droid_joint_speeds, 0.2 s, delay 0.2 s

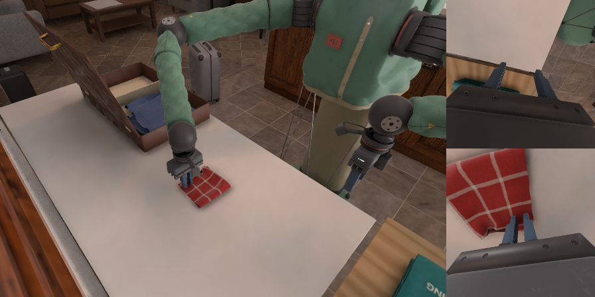R joints 82 36 -100 95 81 -76 -28, 803 -129 22, 0 -1 -100, 100 -2 0, 13. L joints 113 67 -120 136 85 -76 -23, 550 296 190, 7 0 -100, -100 1 -7, 59. Torso joints 685. Base. Camera 1146 394 736, -52 -53 -67, -72 69 1

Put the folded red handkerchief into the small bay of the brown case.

[0.05, 0.05, 0.05, 0.13, 0.01, -0.05, 0.07, 0.78, 0.00, 0.00, 0.00, 0.00, 0.00, 0.00, 0.00, 0.47, 0.000, 0.000, 0.000, 0.00]
